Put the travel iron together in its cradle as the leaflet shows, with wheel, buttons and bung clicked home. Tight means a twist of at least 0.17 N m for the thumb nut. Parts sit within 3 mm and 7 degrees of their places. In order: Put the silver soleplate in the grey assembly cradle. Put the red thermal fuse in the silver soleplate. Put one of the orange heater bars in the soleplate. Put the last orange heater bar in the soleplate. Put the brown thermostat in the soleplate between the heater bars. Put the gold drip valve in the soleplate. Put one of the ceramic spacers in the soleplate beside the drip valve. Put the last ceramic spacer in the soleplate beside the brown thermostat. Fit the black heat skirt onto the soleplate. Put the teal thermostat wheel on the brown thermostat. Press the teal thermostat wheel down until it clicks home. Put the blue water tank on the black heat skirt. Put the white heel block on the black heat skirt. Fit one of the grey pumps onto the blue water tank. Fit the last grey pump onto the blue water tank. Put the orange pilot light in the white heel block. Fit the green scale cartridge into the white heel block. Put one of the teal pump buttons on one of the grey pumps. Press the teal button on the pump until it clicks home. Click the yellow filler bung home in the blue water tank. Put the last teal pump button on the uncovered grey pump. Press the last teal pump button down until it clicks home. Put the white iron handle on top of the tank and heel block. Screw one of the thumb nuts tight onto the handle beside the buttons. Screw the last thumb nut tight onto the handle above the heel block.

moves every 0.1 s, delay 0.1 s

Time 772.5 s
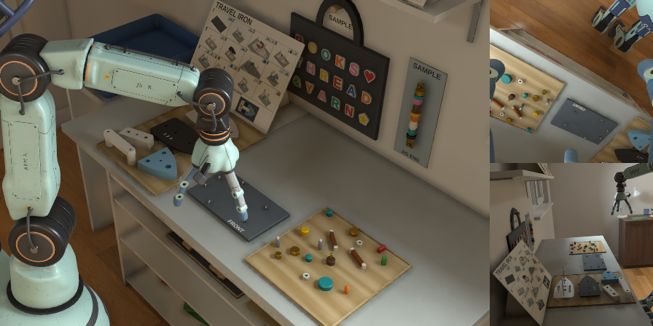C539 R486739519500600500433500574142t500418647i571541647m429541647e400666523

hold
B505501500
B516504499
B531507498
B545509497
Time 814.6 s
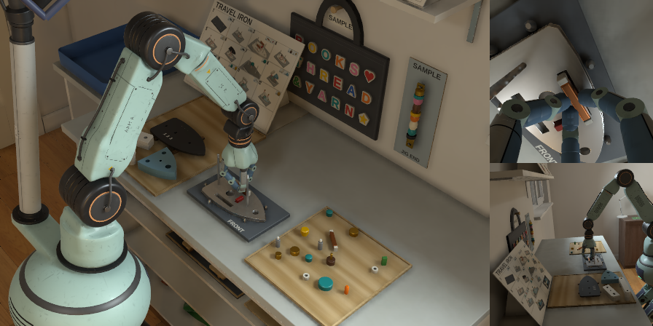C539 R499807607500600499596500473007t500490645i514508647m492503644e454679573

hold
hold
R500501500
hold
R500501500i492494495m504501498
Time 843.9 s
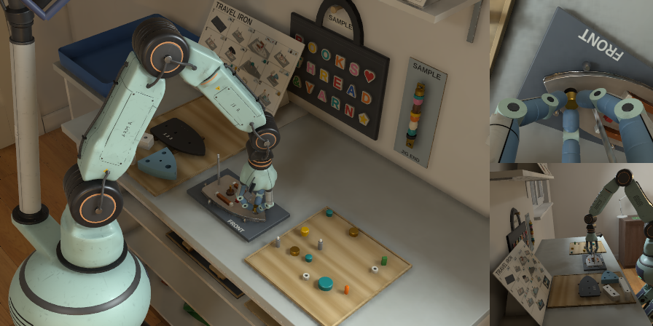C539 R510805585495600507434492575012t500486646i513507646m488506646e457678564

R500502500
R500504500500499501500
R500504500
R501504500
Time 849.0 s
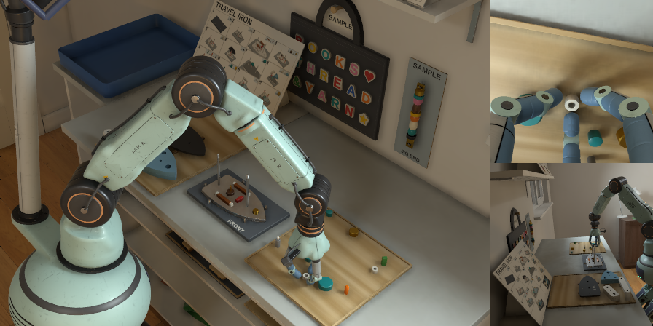C539 R540812531501600500464501593019t500483647i515509647m485509647e478690545

Rt500505500i495497500m505497500
Rt500502499i497498498m502499499
Rt500505498i493496496m506497497
Rt500506497i491495495m508495495
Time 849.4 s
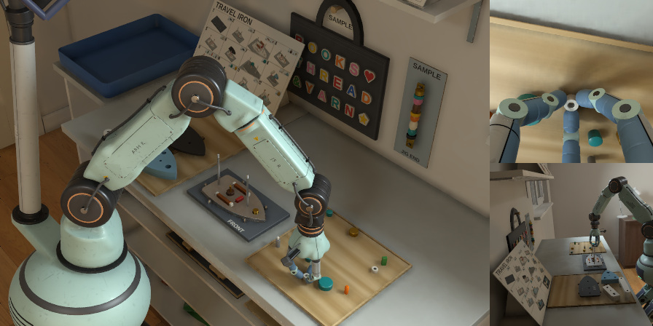C539 R540812531501600500464501593013t500486647i512507647m487507647e478689545

Rt500506497
Rm508496496
hold
hold
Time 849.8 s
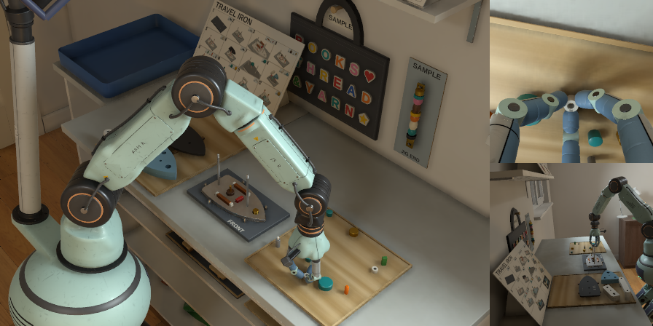C539 R540812531501600500464501593011t500486646i512506646m487507646e478690545

R499494503
R496487508500501500500
R489479518500502500500
R483475529500502500500
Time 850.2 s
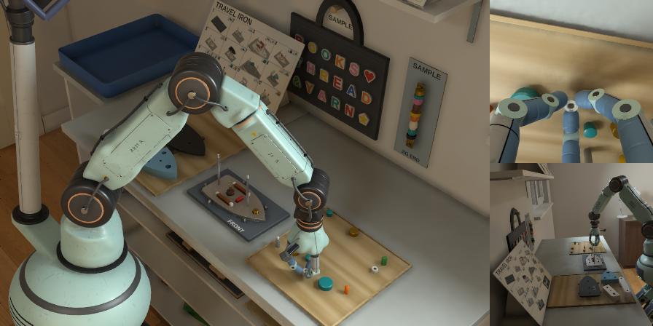C539 R537807535501600500466501594011t500486646i512506646m487507646e474686547

R477474538500503500500
R473475545500503501500
R472476547501504501500
R471476548501504500500
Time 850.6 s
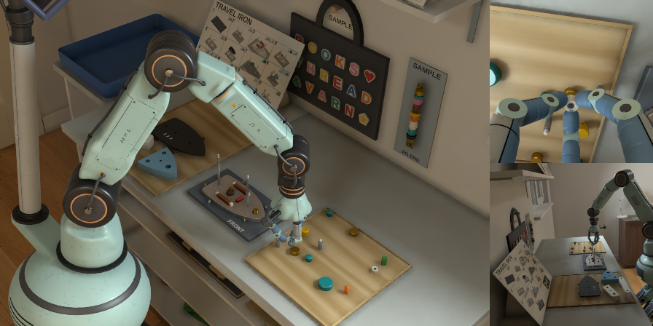C539 R525795556501600500471501596011t500487646i512506646m487507646e460677554

R471476549500504500500
R471476548500504501500
R471475548501504501500
R472476548501503501500
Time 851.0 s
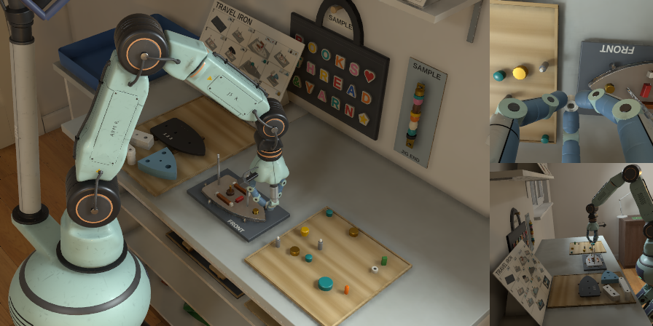C539 R513784577501600499477501597011t500487646i512506646m487507646e445672558

R475480544501503501500
R479485538501503501500
R486492525
R492498513501501501500
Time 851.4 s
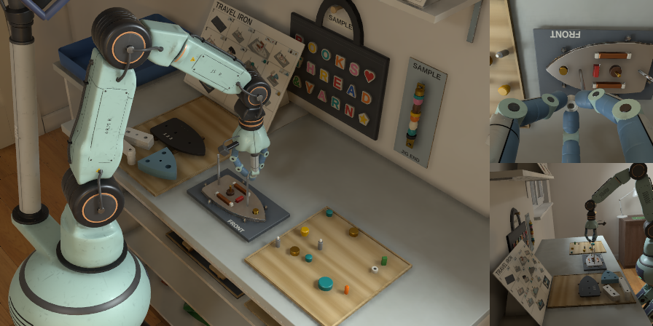C539 R505779590501600499480501598011t500487646i512506646m487507646e438670559

R497501506
hold
hold
hold
hold
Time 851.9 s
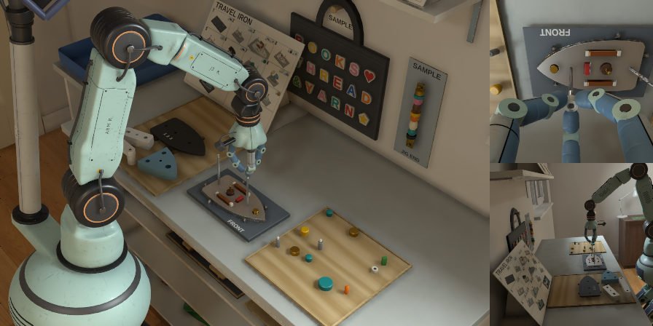C539 R504779591500600500480500598011t500487646i512506646m487507646e438670559

R500502499
R500504499
R500505500
R500504500
R500503500
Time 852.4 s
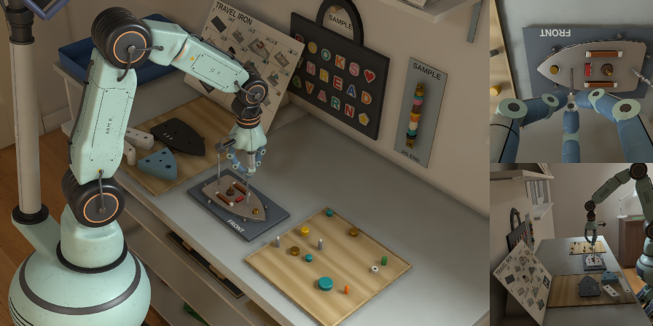C539 R504781591500600500480500598011t500487646i512506646m487507646e439670559

R500503500500500499500
hold
hold
hold
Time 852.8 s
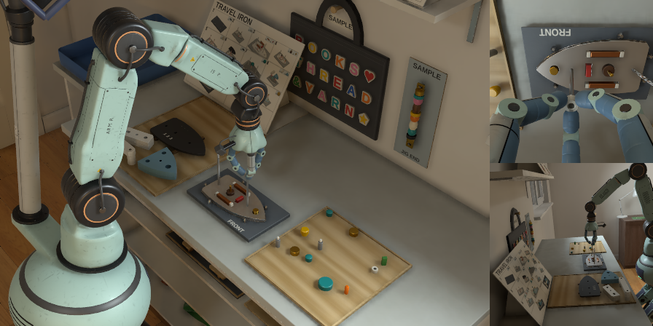C539 R504782591501600500480500598011t500487646i512506646m487507646e439670559

R500507500
R500515500
R500523500
R500528500
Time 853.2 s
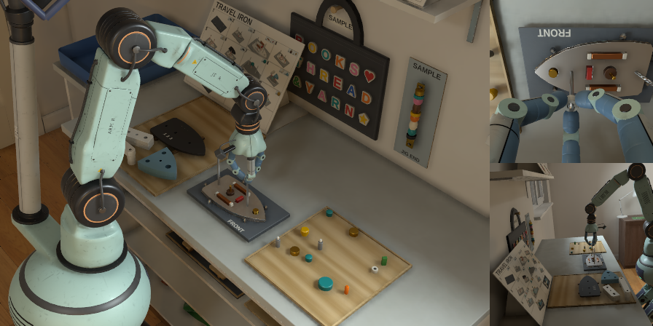C539 R504787591501600500480500598011t500487646i512506646m487507646e442671561

R500531500
R500532500
R500530500
R500526500
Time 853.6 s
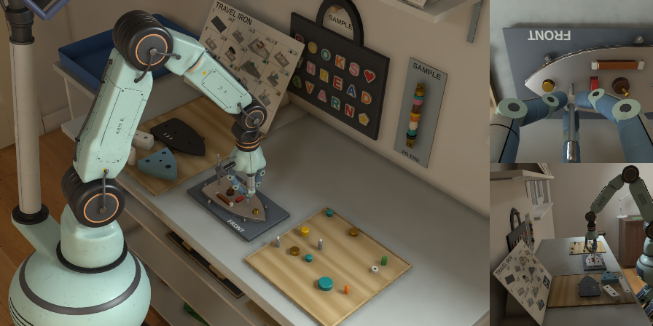C539 R504801591501600500480500598011t500487646i512506646m487507646e450675565

R500519500
R500510500
R500504500
hold
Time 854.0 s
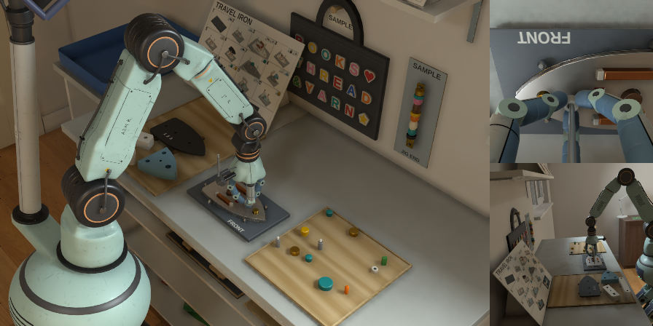C539 R504807591501600500480500598011t500487646i512506646m487507646e454677567

R500500500
hold
Rt500504498i494498497m506497497
Rt500501499i498499499m502499499
Rt500499500i501500500m499501500
Rt500497500i502501500m498501500
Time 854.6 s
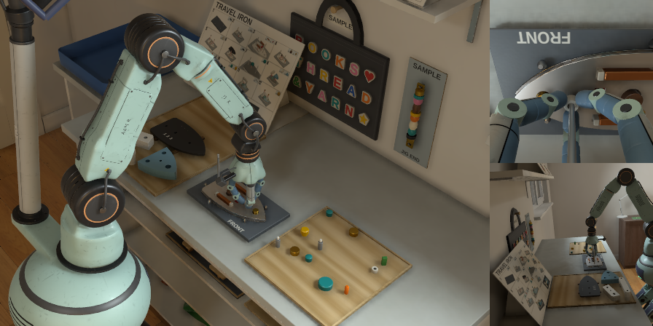C539 R504807591501600500480500598013t500486646i513507647m487507646e454677567

Ri502501500m498501500
hold
Ri502501500
hold
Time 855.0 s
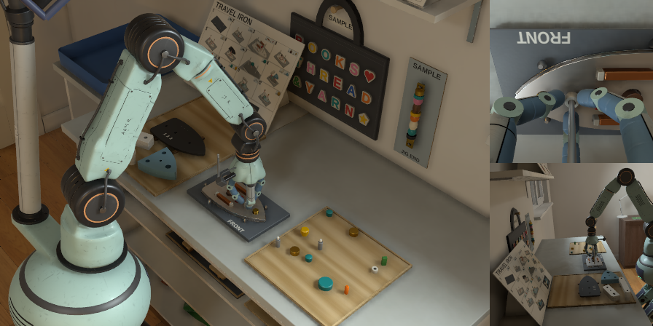C539 R504807591501600500480500598019t500483646i515509647m485508646e454677567

Rt500499500
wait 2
R500490500t500497501i502502500m497502500
R500478500
R500461500
R501448500t500499500
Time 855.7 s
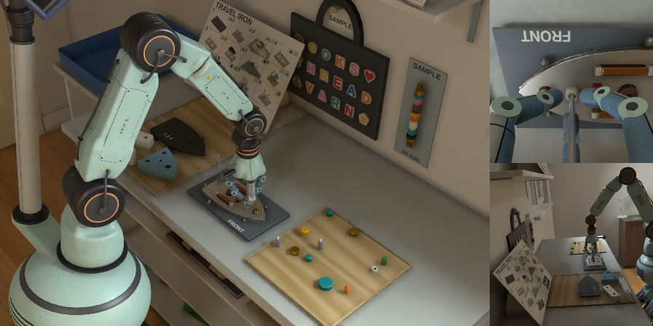C539 R504797591501600500480500598024t500480647i517510647m482510646e448674564

R504442498500501500500
R509448495499502501500
R521468486499505501500
R534489477500508500500
